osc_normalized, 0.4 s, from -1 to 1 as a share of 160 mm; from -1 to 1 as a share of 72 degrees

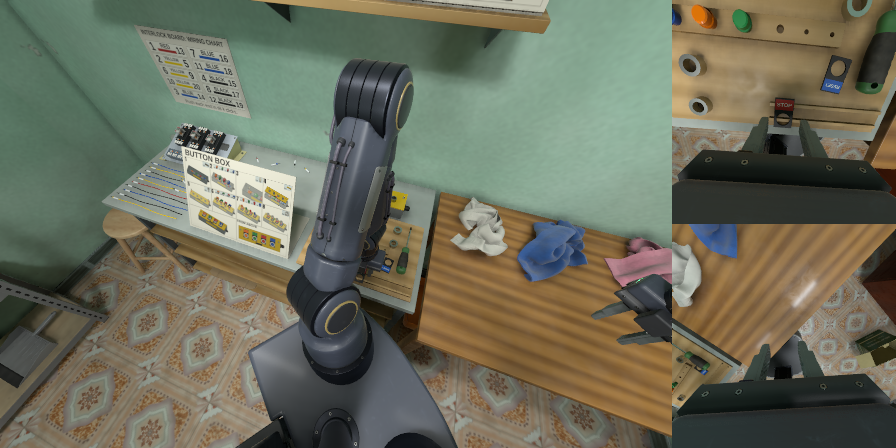R 524 -118 1061, 0 0 -100, -8 -100 0, 39. L 238 297 843, 0 0 -100, 64 -77 0, 44. Base. Head 60 55. Camera 10 62 1557, 29 49 -82, 86 -50 0

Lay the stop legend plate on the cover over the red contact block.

[-0.004, 0.000, 0.002, 0.000, 0.000, 0.000, 0.29, -0.006, 0.002, -0.025, 0.002, 0.004, 0.000, 0.20, 0.000, 0.000, 0.000, 0.000, 0.000]
